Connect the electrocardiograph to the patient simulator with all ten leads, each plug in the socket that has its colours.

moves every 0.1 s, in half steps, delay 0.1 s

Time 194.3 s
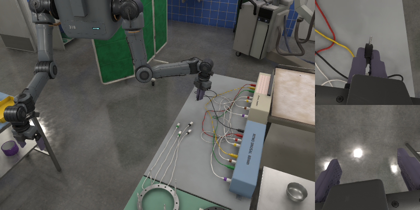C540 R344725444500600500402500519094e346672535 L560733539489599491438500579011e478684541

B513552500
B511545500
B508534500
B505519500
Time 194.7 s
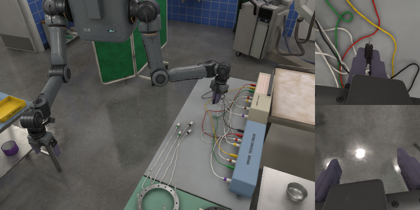C540 R367725433500600500402500519094e370672523 L584732528489599491438500579011e502684530

hold
hold
hold
hold
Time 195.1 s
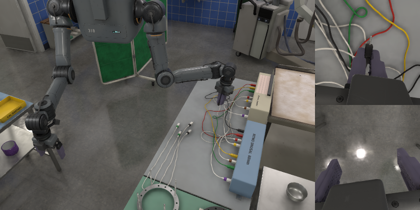C540 R369725432500600500402500519094e371672523 L585733528489599491438500579011e503684529

hold
hold
hold
L508500506500490500500
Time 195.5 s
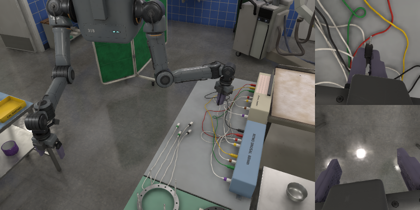C540 R369725432500600500402500519094e371672523 L585732527489599491438500579011e503684529

L517498511500478500500
L524498516500472500500
L525500517500466500500
L527500519500464500500
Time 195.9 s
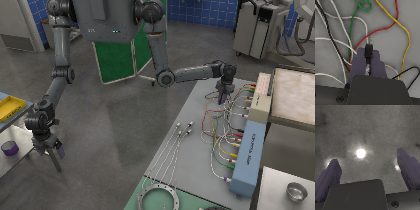C540 R369725432500600500402500519094e371672523 L589732530490599489426500567011e506684530

L528498520501464499500
L530498519501464499500
L528500517500464500500
L527500519500464500500
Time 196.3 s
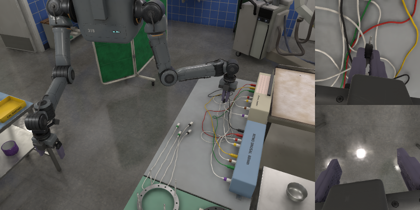C540 R369725432500600500402500519094e371672523 L595732534494599487410500544011e510684533

L527498519500464500500
L528498520500464500500
L530500519501464499500
L530500519501464499500
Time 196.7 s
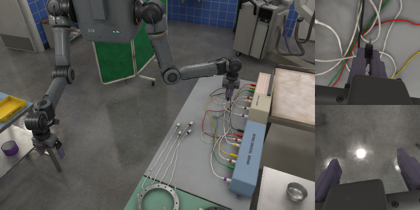C540 R369725432500600500402500519094e371672523 L601732538497599486402500521011e513683534

L527498519500464500500
L527498519500464500500
L528498520500464500500
L527500519500464500500
